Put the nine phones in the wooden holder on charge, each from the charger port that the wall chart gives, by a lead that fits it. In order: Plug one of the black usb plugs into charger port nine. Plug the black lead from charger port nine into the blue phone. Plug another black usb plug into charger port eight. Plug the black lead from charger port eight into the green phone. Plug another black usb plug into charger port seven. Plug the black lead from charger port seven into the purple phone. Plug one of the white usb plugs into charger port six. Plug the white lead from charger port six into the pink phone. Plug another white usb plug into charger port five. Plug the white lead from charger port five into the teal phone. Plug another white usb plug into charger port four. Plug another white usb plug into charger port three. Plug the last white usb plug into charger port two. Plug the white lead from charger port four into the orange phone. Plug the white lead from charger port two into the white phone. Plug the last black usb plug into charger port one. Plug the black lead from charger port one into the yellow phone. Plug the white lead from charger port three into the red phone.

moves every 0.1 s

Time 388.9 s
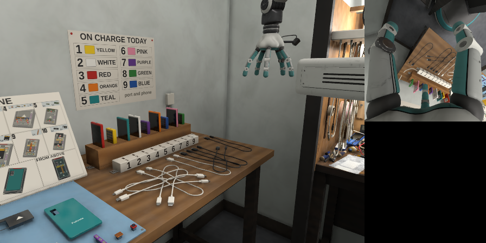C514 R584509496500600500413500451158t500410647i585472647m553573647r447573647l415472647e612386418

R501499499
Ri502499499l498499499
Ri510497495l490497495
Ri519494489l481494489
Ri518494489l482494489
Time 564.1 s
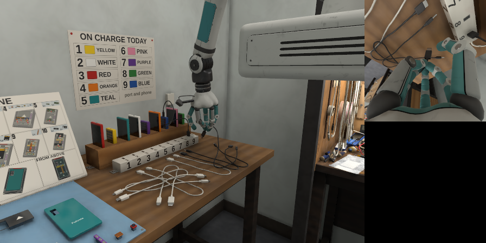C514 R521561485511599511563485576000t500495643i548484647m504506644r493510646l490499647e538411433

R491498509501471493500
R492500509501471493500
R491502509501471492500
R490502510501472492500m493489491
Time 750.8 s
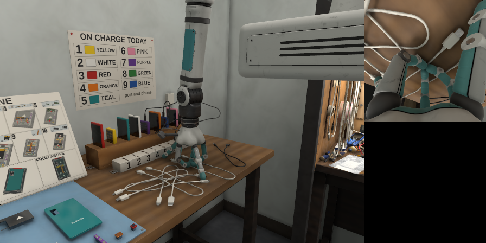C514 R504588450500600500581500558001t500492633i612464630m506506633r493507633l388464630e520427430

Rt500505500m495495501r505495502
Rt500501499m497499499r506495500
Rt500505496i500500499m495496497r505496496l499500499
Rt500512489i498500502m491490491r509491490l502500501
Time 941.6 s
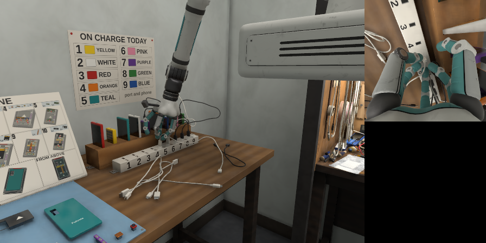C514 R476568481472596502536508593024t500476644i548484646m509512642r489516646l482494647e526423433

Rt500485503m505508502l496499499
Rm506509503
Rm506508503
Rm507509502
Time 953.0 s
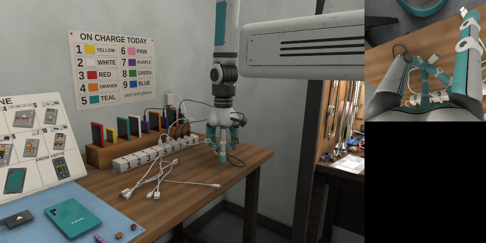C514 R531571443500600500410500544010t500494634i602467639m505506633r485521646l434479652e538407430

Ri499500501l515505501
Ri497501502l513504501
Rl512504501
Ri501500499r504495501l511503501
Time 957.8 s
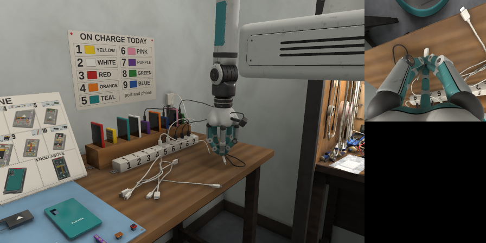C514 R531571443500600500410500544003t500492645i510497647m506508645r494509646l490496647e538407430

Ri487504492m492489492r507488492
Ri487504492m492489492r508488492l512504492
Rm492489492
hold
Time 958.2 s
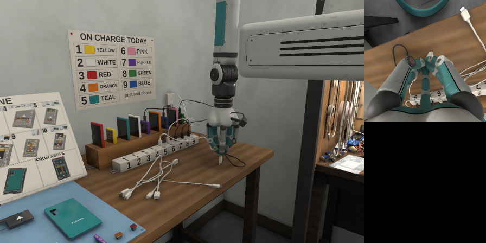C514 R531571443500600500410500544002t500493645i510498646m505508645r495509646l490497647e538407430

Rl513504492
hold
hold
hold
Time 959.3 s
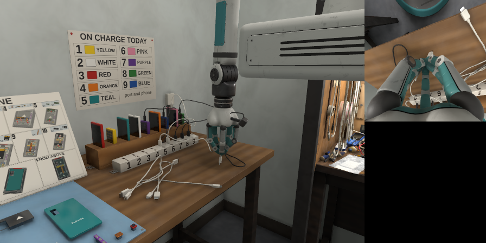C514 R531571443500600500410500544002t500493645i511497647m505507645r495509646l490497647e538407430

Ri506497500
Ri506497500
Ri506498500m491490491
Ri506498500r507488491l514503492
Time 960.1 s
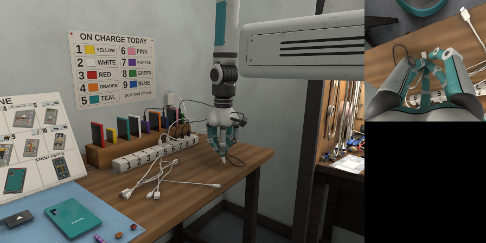C514 R531571443500600500410500544000t500493645i525492645m506505644r495509646l491499646e538407430

Ri509497501
Ri510497501
Ri510497501
Ri510497501
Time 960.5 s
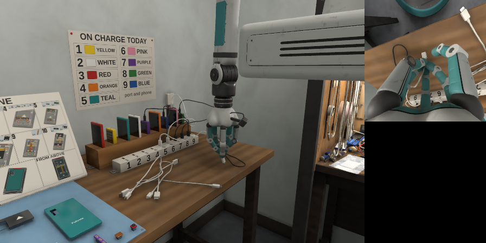C514 R531571443500600500410500544000t500493645i535488646m506505644r495509646l491499646e538407430

Ri510497501
Ri510497500
hold
hold
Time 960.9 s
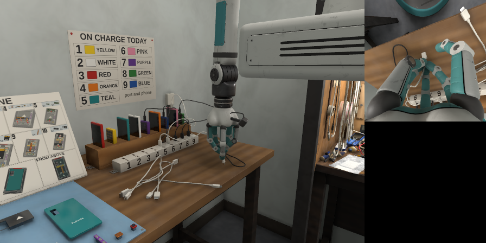C514 R531571443500600500410500544000t500493645i546485647m506505644r495509646l491499646e538407430

R493479502
R485459504500501500500
R480449505500507500500t500515490
R478450505501514500500
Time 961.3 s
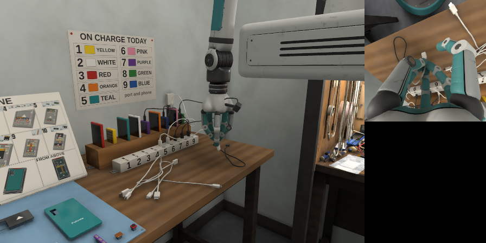C514 R525557444500600500412500548000t500493645i548485647m506505644r495509646l491499646e540396420

R471454507502519500500
R465460508503522500500
R461465509503523500500
R459468509503523500500
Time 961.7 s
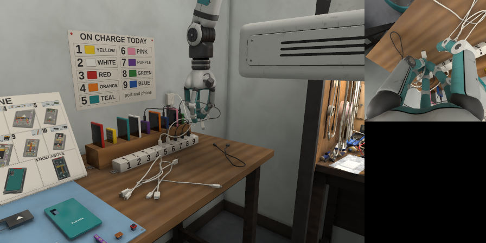C514 R511539448501600505431497572000t500493645i548485647m506505644r495509646l491499646e541387408

R458470509503524501500
R457471509504524501500
R456474511505525501500
R454478513505526501500
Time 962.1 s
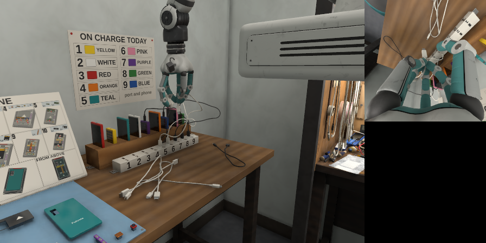C514 R492527453503599510460492591000t500493645i548485647m506505644r495509646l491499646e537386402

R453485516505526501500
R452490518505527501500
R452495519506528501500
R452497519507529502500
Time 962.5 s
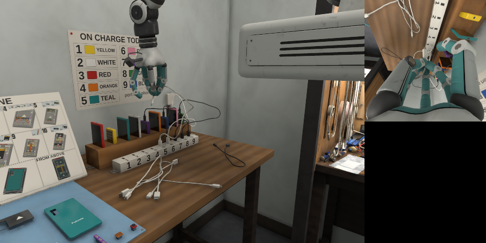C514 R471523461508598516499484599000t500493645i548485647m506505644r495509646l491499646e526393404

R453499519508529503500
R454500520509527503500
R454505523507520504500
R456512525505512504500
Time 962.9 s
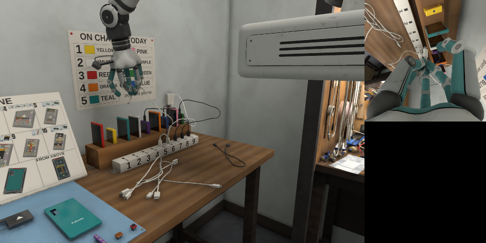C514 R450524470512597523536475590001t500494645i548485647m506505644r496509646l491499646e514407408

R469522520502505502500
R483528511500501499500
R494519504
R500506501
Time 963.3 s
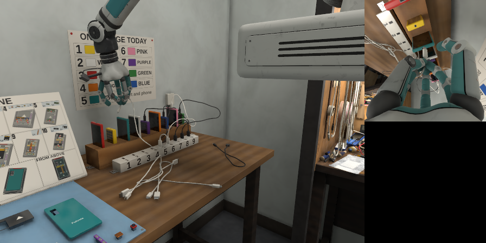C514 R440533476513596523541474587001t500494645i548485647m506505644r496509646l491499646e506422412

hold
hold
hold
hold
hold
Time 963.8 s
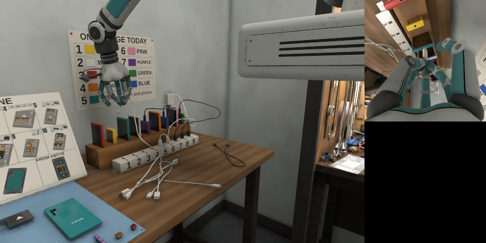C514 R441533476513596523540474588001t500494645i548485647m506505644r496509646l491499646e507422412

hold
R501499500502493498500
R501500501504486495500
R502500501505484494500
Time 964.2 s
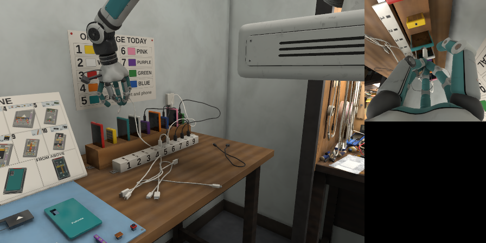C514 R440534476514595529527469591001t500494645i548485647m506505644r496509646l491499646e506421411

R502500501505484494500
R502499501505483494500
R502500500505483493500
R502500499505483494500
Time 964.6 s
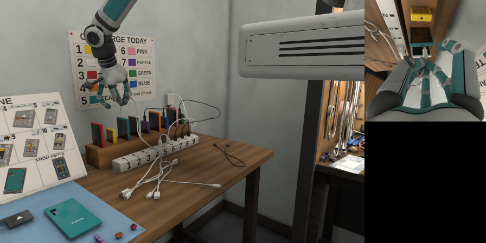C514 R441534477514591539501461592001t500494645i548485647m506505644r496509646l491499646e505420409

R502501499505484494500
R503500500505484494500
R502500500504484494500
R502499500503490496500
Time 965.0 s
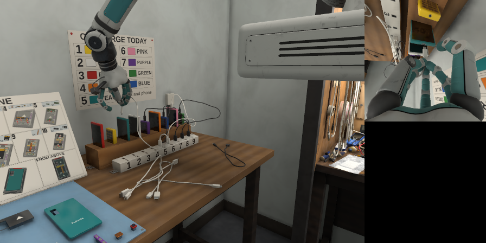C514 R441534477512587547476456587001t500494645i548485647m506505644r496509646l491499646e505419406

hold
hold
hold
hold
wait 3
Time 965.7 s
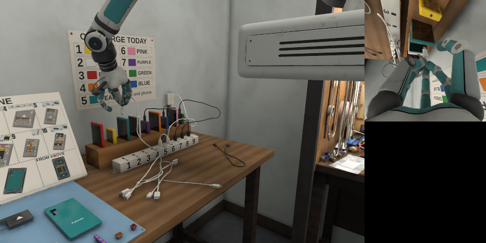C514 R441534477512587548476456586001t500494645i548485647m506505644r496509646l491499646e505418406

hold
R502499500
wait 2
R502500500501494500500
R502501499503488500500
R502501498504485499500
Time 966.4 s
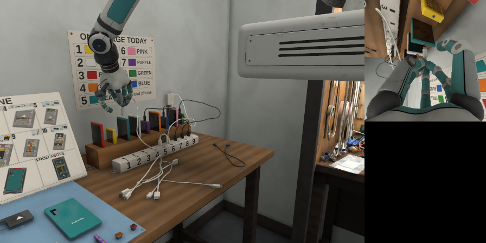C514 R441535477507585552466453582001t500494645i548485647m506505644r496509646l491499646e506417406

R502501499504485499500
R502502499503485499500
R502501499503486499500
R502500499502491500500
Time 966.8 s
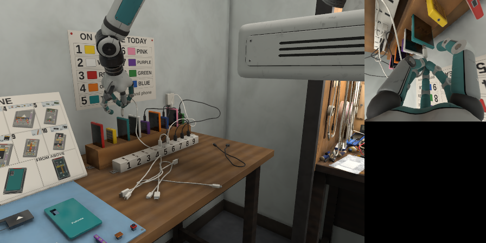C514 R441536476497583556449451570000t500494645i548485647m506505644r495509646l491499646e507413405

R502500500501497500500
R502499500
hold
hold
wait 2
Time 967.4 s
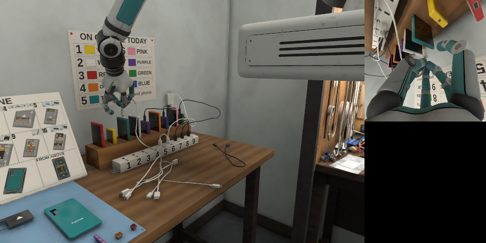C514 R441536476497583556448450570000t500494645i548485647m506505644r495509646l491499646e507413405

R501499500
R501500499
R501501499
hold
R501501500
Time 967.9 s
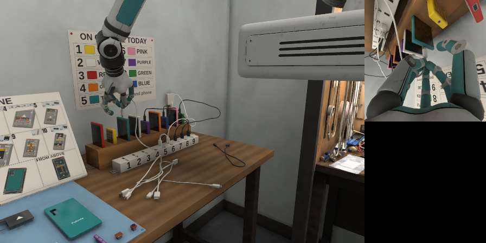C514 R441536476497583556448450570000t500494645i548485647m506505644r495509646l491499646e507413404

R501502500
R502502500
R502503500
R502504500
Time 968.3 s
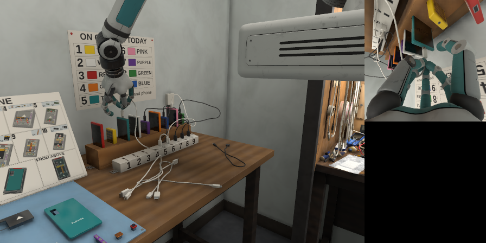C514 R441537476497582556448450570001t500494645i548485647m506505644r495509646l491499646e507414405

R502504500
R501505500r506488492
R501506499
R502507498l514502491
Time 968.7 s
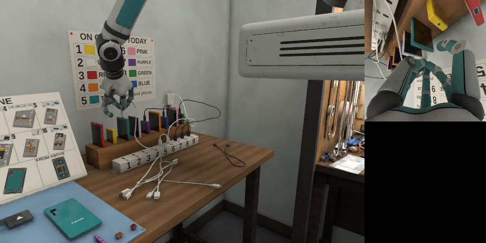C514 R441538476497582557448450570001t500494644i548485647m506506644r496510646l491500646e506415405

R503507498
R505508499
R505509501
R504510501
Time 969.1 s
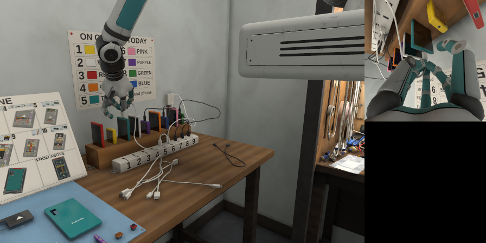C514 R441540475496582557448450569001t500495644i548485647m506506644r496511646l491501646e506416405

R502509501
Rm491490491r506487492
hold
R503501501m491490491
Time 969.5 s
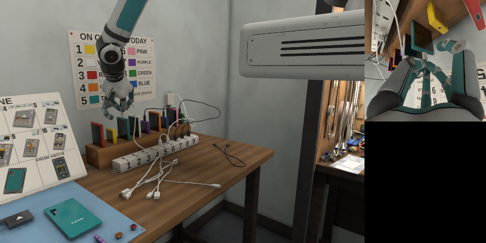C514 R441540475496582557448450569000t500496643i548485647m505506643r496512646l491502646e506416405

R503496501
R502496501r505487492
R502496500
R502496500
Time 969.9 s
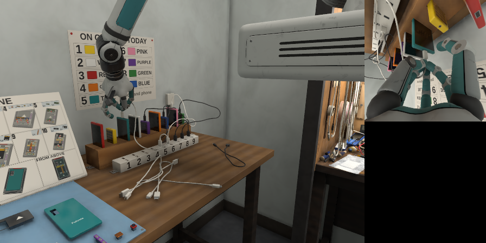C514 R441539475497583556448450570000t500496643i548485647m506505643r496512646l491502646e506415405

hold
hold
Rt500499498m497502499r494502500l496495500
Rt500491499m502507500r493503500l495494501
Rl495494501
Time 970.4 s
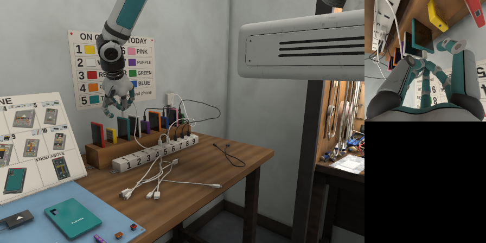C514 R441539476497583556448450570004t500493643i548485647m506506642r493512646l488499646e506415405

Rt500490500r494506501l494496500
Rt500486502m504506501l494497500
Rt500485503m505507501l494498500
Rt500483503m505507501l495498501
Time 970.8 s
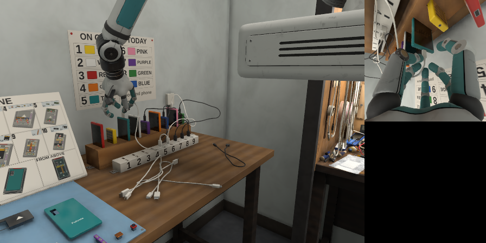C514 R441539475497583556448450570025t500478644i548485647m510514643r487518647l483494646e506415405

Rt500486503m506508502
Rm506509503
Rt500495501m506509503
Rm505508502
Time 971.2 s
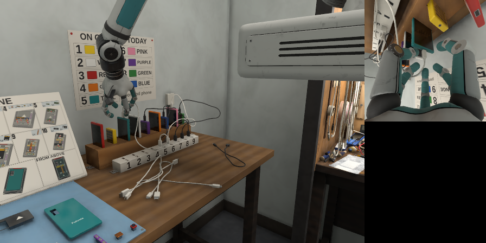C514 R441539475497583556448450570042t500464647i548485647m517523646r487518647l480493647e506415405

Rm504505501l499500500
R501498499
R499495493m501501500
R496490485
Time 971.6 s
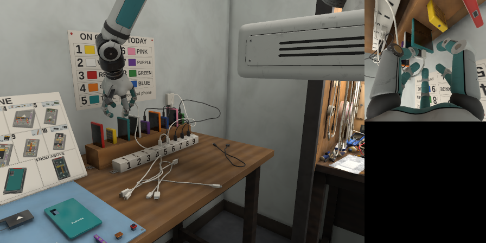C514 R441538474497583556448450570047t500463647i548485647m520528647r487518647l480493647e506414404

R497481477
R500475474498500499500
R505476478492501498500
R510481485485501497500
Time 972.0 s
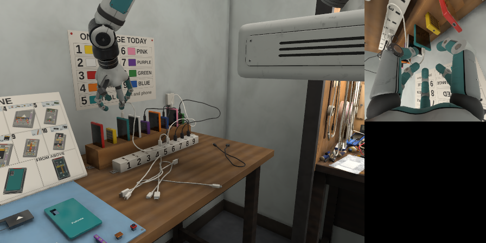C514 R440529464498585553448454572047t500463647i548485647m520528647r487518647l479493647e509407399

R513485490482501498500
R513486491481500499500
R511488492484500500500
R508490494487499501500
